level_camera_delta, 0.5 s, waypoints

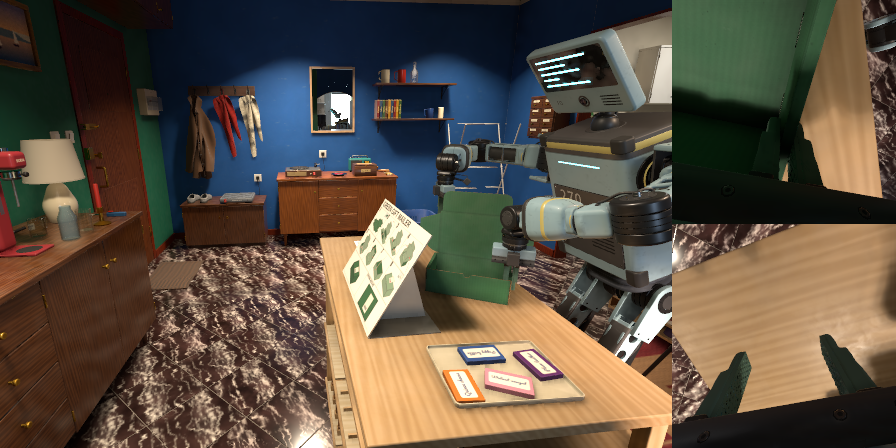R 440 376 1468, 0 100 0, 2 0 -100, 70. L 510 476 995, 1 100 1, 91 0 -41, 9. Base. Camera 1351, 0 28 96, 100 1 0

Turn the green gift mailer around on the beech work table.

R500500500 L540500545500440499491
